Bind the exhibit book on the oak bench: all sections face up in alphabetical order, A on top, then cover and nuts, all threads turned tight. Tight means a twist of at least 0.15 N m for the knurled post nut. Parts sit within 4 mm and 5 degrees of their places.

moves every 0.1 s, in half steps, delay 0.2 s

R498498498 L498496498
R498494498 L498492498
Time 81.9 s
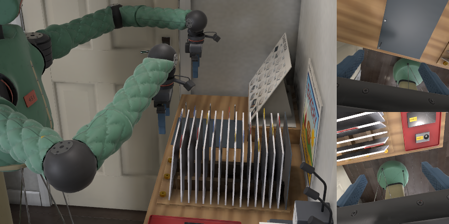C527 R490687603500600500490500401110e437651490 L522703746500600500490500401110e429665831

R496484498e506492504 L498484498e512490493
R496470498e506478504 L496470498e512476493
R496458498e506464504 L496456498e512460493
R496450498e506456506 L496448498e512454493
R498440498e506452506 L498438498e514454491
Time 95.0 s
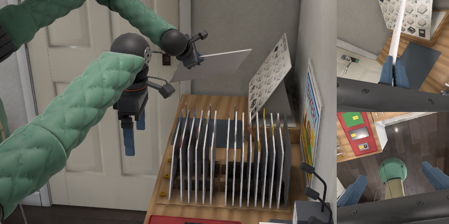C527 R475648509500600500485500401110e416611399 L523669693548552571518573434004e413610746

L475608557538538502500
L475620551540530498500
L480632539542520496500
L485640527542512496500e584516469
L495640510542504496500e631520445
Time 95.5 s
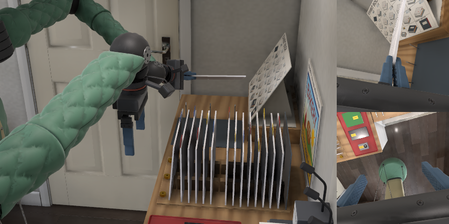C527 R475647509500600500485500401110e416611399 L517695709571531563497591460004e396625754

L502632502538500496500e644536430
L504622494532498496500e636550424
L502600492524500497500e608550432
L498566494514500497500e571546450
L496534496506500498500e533536474
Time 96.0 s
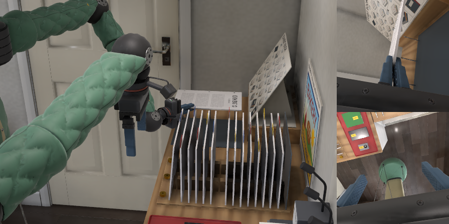C527 R476648509500600500485500401110e416611399 L517730713575506566498600493004e421633742

L498508498
L498500498502500498500
hold
hold
hold
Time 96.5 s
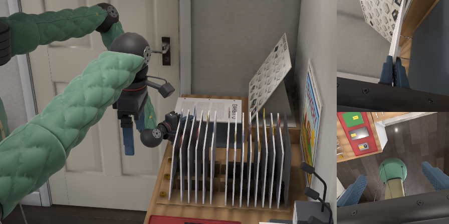C527 R475647509500600500485500401110e416611399 L517740712575501566500600499004e428639737

hold
hold
L498492498
L498492498504500498500
hold
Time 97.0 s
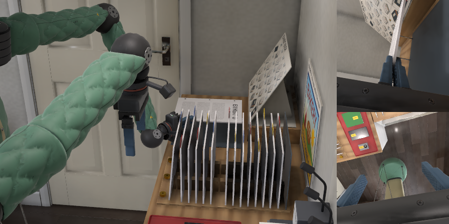C527 R475648509500600500485500401110e416611399 L517740712575501566500600499004e428639737

hold
hold
L498496498
L498498498500502498500e500516498
L496500498e494516502
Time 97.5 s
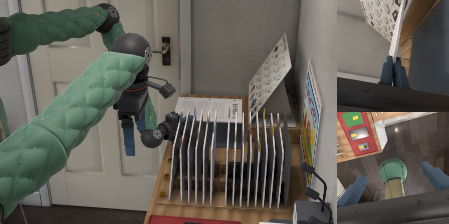C527 R475648509500600500485500401110e416611399 L517740712575500566500600500004e429639737

L494504500500502498500e496520500
L498506498500502498500e502520496
L498512500498502500500e502520496
L498512500494500500500e498518498
L498512502490500501500e494518500
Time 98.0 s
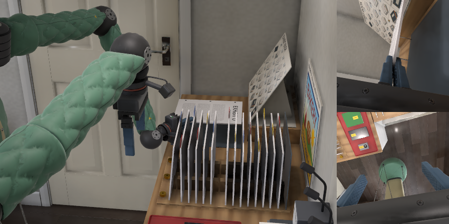C527 R475648509500600500485500401110e416611399 L517742712576501565500600498004e426642738

L498510504486500501500e484518507
L498510504482500501500e479514511
L498508504480500501500e482510509
L498506504482500501500
L498502502488500501500
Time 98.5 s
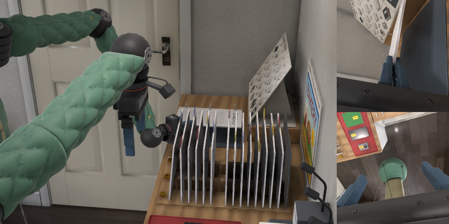C527 R475648509500600500485500401110e416611399 L517747713576512564497599485004e420646741

L498500502492500500500
L498498500494500498500
L498498500496500498500
L498498500496500500500
L498498500496500500500
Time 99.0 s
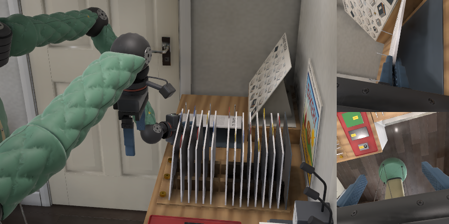C527 R475648509500600500485500401110e416611399 L517748713576520562496597474004e417645743

L498498500494500498500
L498498500494500498500
L498498500
hold
hold
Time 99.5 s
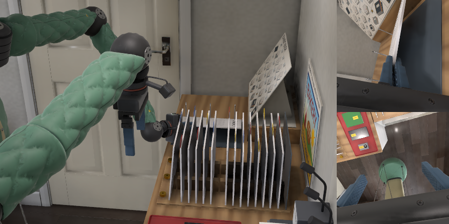C527 R475648509500600500485500401110e416611399 L517749714575524561495595469004e415644744

hold
L498496498500500500540
L498496498500500500540
L498496498500500500540
L498496498500500500540
L498494498500500500540
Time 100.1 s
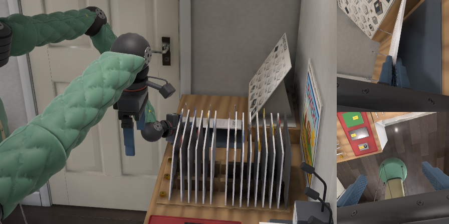C527 R475648509500600500485500401110e416611399 L517749714575524561495595468017e415644744

L496494498500500500540
L496496498500500500533
hold
hold
hold
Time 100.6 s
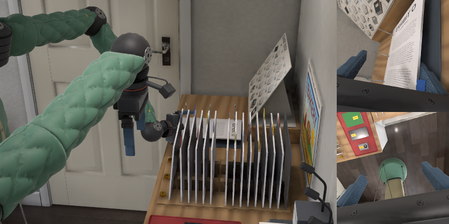C527 R475648509500600500485500401110e416611399 L517750714575525561495595468100e415644744

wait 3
L498496500
L494496496498500500500
L485496491494500500500
L471496482486500501500
L455498474478500503500
L444498467472500504500
L442496463470500506500
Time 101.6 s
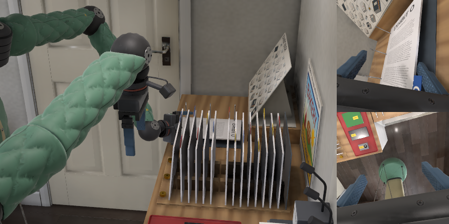C527 R475648509500600500485500401110e416611399 L514750712575529559494592462100e413644745

L446482469466500506500
L459460478464502506500
L471432488460506506493
L483408491456510508500
L491394490457520510477
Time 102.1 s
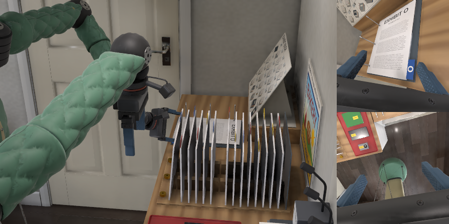C527 R475648509500600500485500401110e416611399 L501745705573549547489577437100e399639752

L497390486461532510500
L501394480464540510480
L502404470469544512500
L504416462473544512479
L506426458477540511500
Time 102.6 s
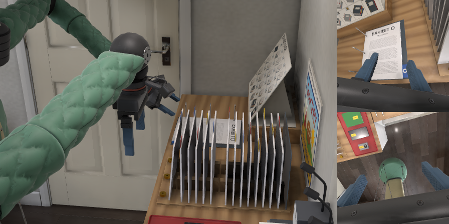C527 R475647509500600500485500401110e416611399 L500720701574567510466550420057e369627760

L508434458481536511500
L506438456483534511483
L503440454485534513500
L501444454485534515500
L501448454485534515495
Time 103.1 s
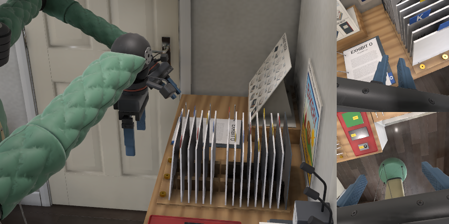C527 R475648509500600500485500401110e416611399 L501704691564573475437531429019e360623761

L501456446483540519500
L500466436483546525500
L500478430483552527500
L498490432487554527500
L498500434491556523500
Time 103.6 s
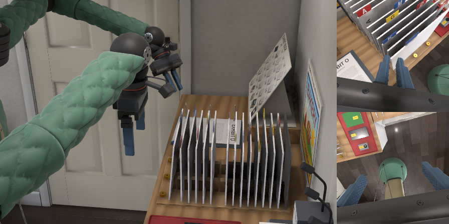C527 R475648509500600500485500401110e416611399 L502693678537576447412509453014e368624760

L498506434495556520500
L500518430499552514500
L504526428498550508500
L505528440500536502500
L503522454500522500500
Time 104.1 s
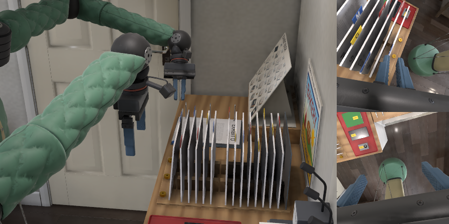C527 R475648509500600500485500401110e416611399 L503696661495576435400491498014e392630755

L501512476502510500500
hold
hold
L496496498
hold
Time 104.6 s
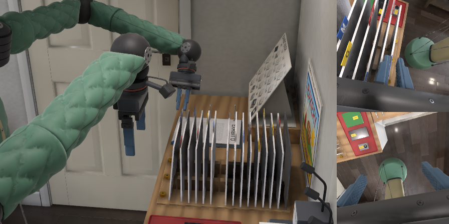C527 R475648509500600500485500401110e416611399 L504700653484576437401490513014e404634751

L498506498
L498518498
L494538498
L492552498
L492556498
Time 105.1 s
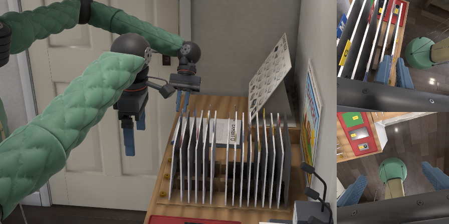C527 R475648509500600500485500401110e416611399 L504703653484576437401490513014e405634750

L492548498500500498500
L494532500
L496516500
L494512500500500502486
hold
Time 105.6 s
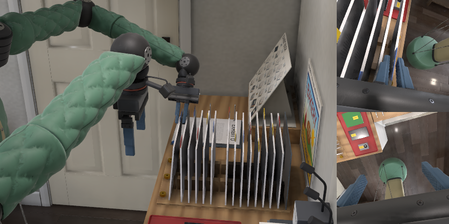C527 R475647509500600500485500401110e416611399 L503714653485576437401492513014e405637750

hold
hold
hold
hold
L496494500
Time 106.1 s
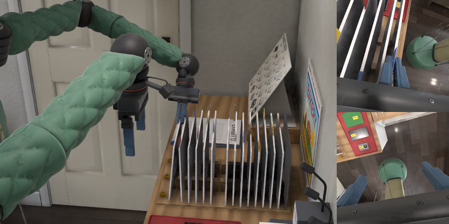C527 R475648509500600500485500401110e416611399 L503714653485576437401492513004e405637750

L496472500e508492498
L496432500e500480502
L496392502500500498500
L497370514500500496500
L500364530
L505364550498500494500
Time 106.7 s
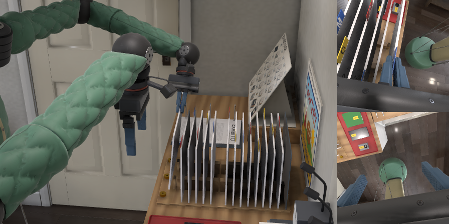C527 R475648509500600500485500401110e416611399 L503700654485577437401491513004e403633751

L510366564498500492500
L512368575498498492500
L510374574497498490500
L512390569497490486500
L513414557497482482500
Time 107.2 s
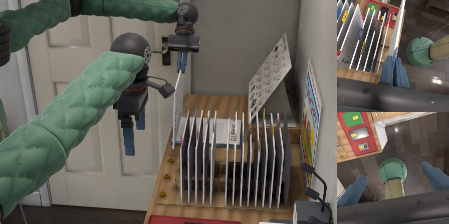C527 R475648509500600500485500401110e416611399 L505667669489577437401496512004e395628754

L514452543499470478500
L518478537500460470500
L520500533502456464500
L520508531506458462500
L520516531510458461500
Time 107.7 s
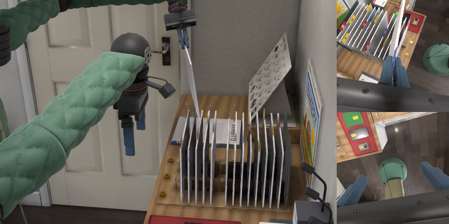C527 R475648509500600500485500401110e416611399 L509653683521576438402517489004e381624758

Re510504507 L520522533512456461500e448500507
L516526533514460463500
L514526531516462465500
L512528529518466469500
L509530526519470473500
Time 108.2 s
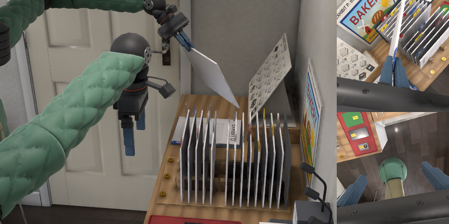C527 R475648509500600500485500401110e416611399 L515659692564566462424550459004e363622761

L507532522517472477500
L505540522517472479500
L505546522519472479500
L505552524521472479500
L505566522523472479500
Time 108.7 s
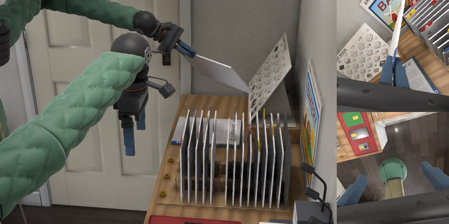C527 R475648509500600500485500401110e416611399 L518668699584554492450571451004e360622761

L505582526525470481500
L506602528529466480500
L504618528533462480500
L501632524537460480500
L497636518539460484500e648566460
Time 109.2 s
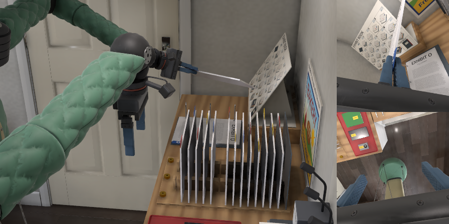C527 R475648509500600500485500401110e416611399 L520689707589537527476588459004e370625760

L495638512541462486500e655574447
L492640506541468488500
L492632500536478492500
L492616496528488494500
L494592496522494497500e570562454
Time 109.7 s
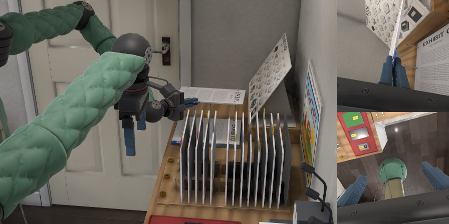C527 R475648509500600500485500401110e416611399 L520724712577510563498599487004e403641751

L494554498e546538467
L496524498506500500500
L498506498
hold
hold
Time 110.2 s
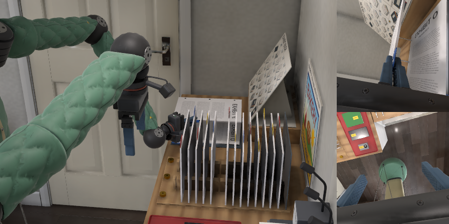C527 R475648509500600500485500401110e416611399 L520741712575501566500600499004e416652742

L498496498502500498500
L498494496
L497494490
L497494486
L497494484504502498500
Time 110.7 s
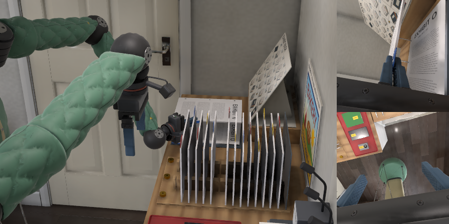C527 R475648509500600500485500401110e416611399 L520741711575501566500600499004e416653742

L497494488
hold
hold
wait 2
L496496498500500498500
L496500498
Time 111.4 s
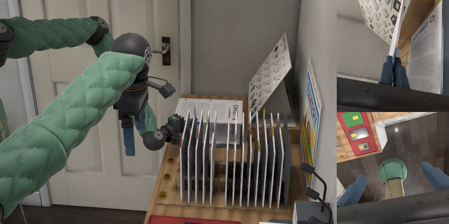C527 R475648509500600500485500401110e416611399 L520741709576500565500600500004e417654741

L496506500498500500500
L498512500496500500500
L498518500494500500500
L498524500490500501500
L498528502486500501500
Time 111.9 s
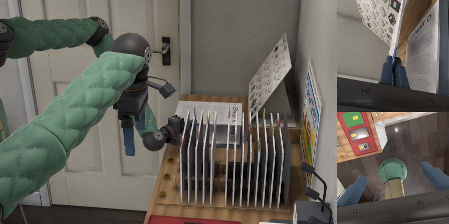C527 R475648509500600500485500401110e416611399 L520744709576502565500600497004e417654741

L498528502484500501500
L496526500486500501500
L496518500488500501500
L498510500492500498500e512502493
L500502500
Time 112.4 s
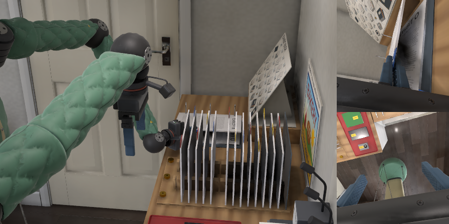C527 R475648509500600500485500401110e416611399 L519752710575513564497599483004e417656741

hold
hold
hold
L496496498500500500540
L496496498500500500540
L498496498500500500540
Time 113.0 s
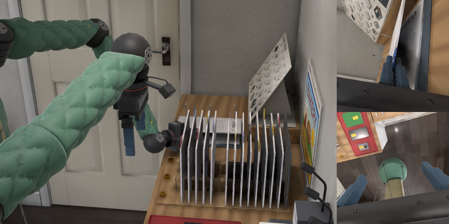C527 R475648509500600500485500401110e416611399 L520753710575515564498598480004e417656741

L498496498502500500538
hold
hold
hold
hold
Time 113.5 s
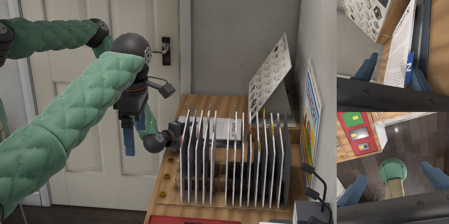C527 R475648509500600500485500401110e416611399 L520754710575515564497598480059e417656741

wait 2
L496498498
L490496493496500500500
L479494485492500500500
L465494474484500501500
L450496465478500501500
L442498459476500503500
L442496459474500503500
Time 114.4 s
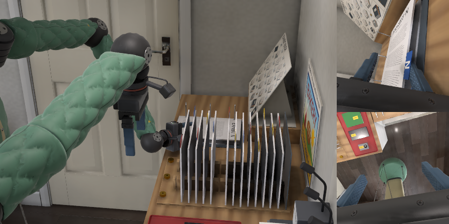C527 R475648509500600500485500401110e416611399 L516754707575519563497597475059e415655742

L446486461472500504500
L456470468468500504500
L467442480464498504500
L477416489460496504493
L486392495458488504500
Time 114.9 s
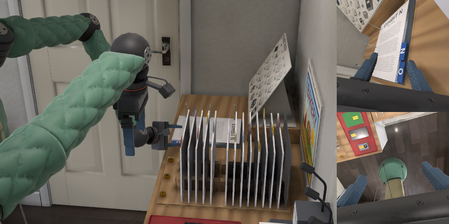C527 R475648509500600500485500401110e416611399 L502751698574536556494588452059e407650747

L490382497458478502483
L496384492460466500500
L501390484462456498490
L512398465466452496500e539490488
L521402443468450494490e569500476
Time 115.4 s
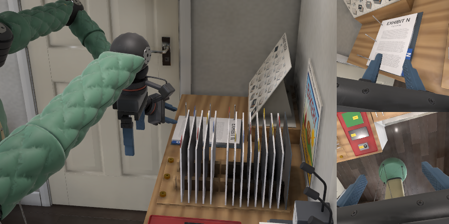C527 R475647509500600500485500401110e416611399 L499726696565557550502565424042e391636755

L532400424469448492500e592506467
L535404414469448490493e606512456
L539414408471448486500e615512448
L539432406473448481500
L541456404475448479500
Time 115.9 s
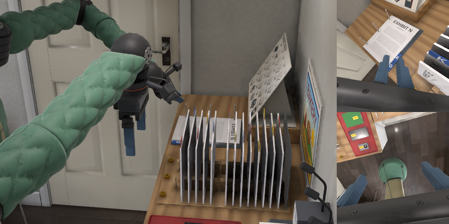C527 R475648509500600500485500401110e416611399 L505702682546570555540539417015e405635750

L539480406477448479500
L541494404481446477500
L541500404485446479500e611538410
L541506400489446483500e615524400
L542514396493446486500e620490389
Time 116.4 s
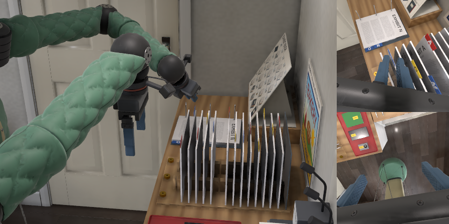C527 R475648509500600500485500401110e416611399 L516693658532575557579512440015e432641734

L544522393497450490500e621468377
L542524398500458494500e609460376
L531522416498472498500e580482397
L521514445498486500500e550496429
L507508474498494500500
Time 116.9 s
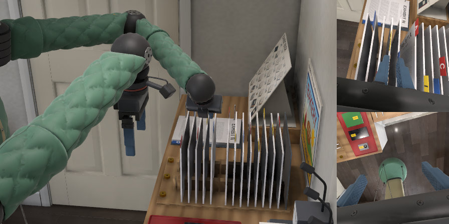C527 R475648509500600500485500401110e416611399 L527698632513576564598500480015e460638707

hold
hold
hold
hold
L500498498
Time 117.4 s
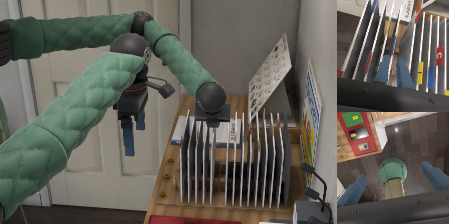C527 R475648509500600500485500401110e416611399 L530700624508577564599500487015e465637699

L500498498
L500500498
hold
hold
hold
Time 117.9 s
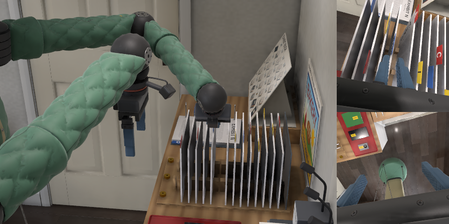C527 R475648509500600500485500401110e416611399 L530701624509577564599500487015e465638699

L498506500e511498483
L498520500e511496483
L496538500e515484479
L496552500e520476471
L498552502e517490475
L498546502e513512477
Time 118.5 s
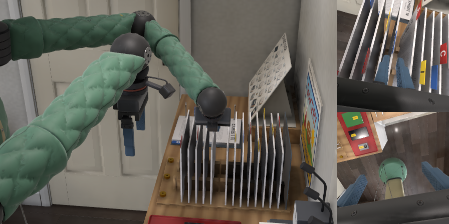C527 R475648509500600500485500401110e416611399 L530705624508577564599500487015e466636698

L496530500
L496516500
L498504500
hold
hold
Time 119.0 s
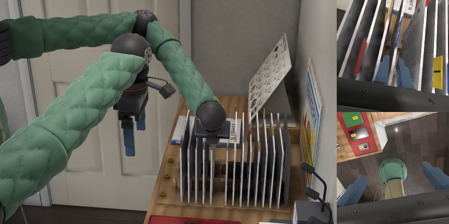C527 R475648509500600500485500401110e416611399 L530716624508576564599500487015e468635696

L496498500500500500485
hold
L498496500
hold
hold
hold
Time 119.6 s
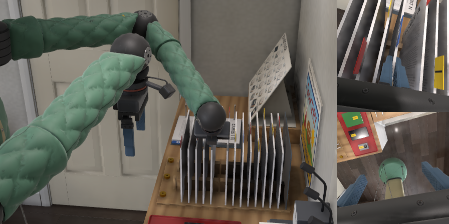C527 R475648509500600500485500401110e416611399 L530716624508577564599500487004e468635696

hold
hold
hold
hold
L496494500
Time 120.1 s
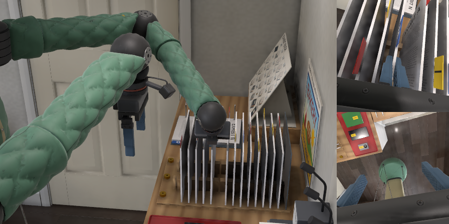C527 R475648509500600500485500401110e416611399 L530716624508577564599500487004e468635696

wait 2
L496496500
hold
L496492500
L498478500
L498456500e507484490
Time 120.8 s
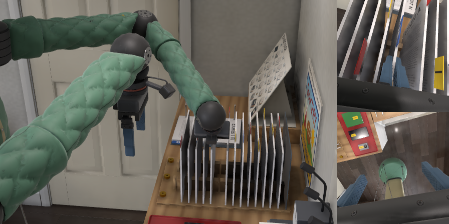C527 R475648509500600500485500401110e416611399 L530716624508577563599500487004e467635696

L498422500e511436487
L498392504e509394487
L499374518e498400500
L502366534e483422519
L503366556e472446534
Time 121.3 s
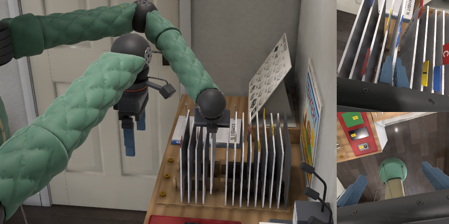C527 R475648509500600500485500401110e416611399 L530703625508577563599500487004e467623697

L506364570e466448538
L508366578e462450540
L506372580502502500500e460456540
L500394578502510506500e460464538
L494418580505520512500e456472542
